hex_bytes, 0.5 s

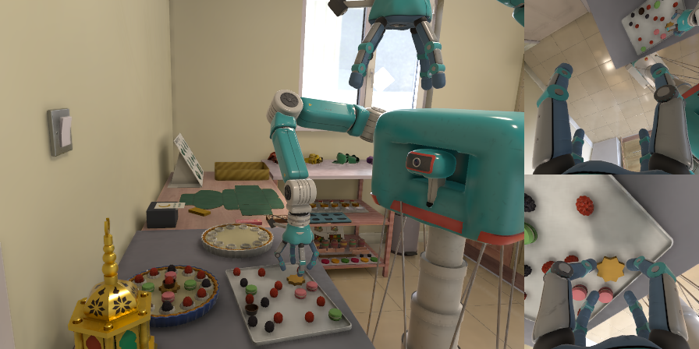R 107 462 930, 0 100 0, 99 0 16, 58, tips 0 -36 123, 36 0 123, 0 36 123, -36 0 123. L 190 -24 544, 0 100 0, -48 0 88, 126, tips 0 73 123, 73 0 123, 0 -73 123, -73 0 123. Base. Camera 1272, 1 21 98, 100 -2 0

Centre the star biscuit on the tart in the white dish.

7ED801983800800800AAB80086280C788800807800788807878800807800800800800800800000800800800800800800800800800800800800800800800
